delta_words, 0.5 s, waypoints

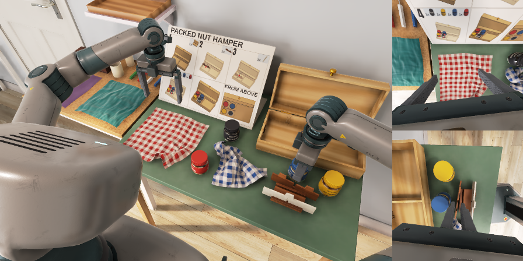R 281 694 422, 0 100 0, -56 0 -83, 17. L -162 641 752, 0 100 0, 94 0 -33, 128. Base. Camera 1569, -4 75 66, 100 5 0

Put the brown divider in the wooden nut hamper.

R down 61 near 1 L right 0 B500500500
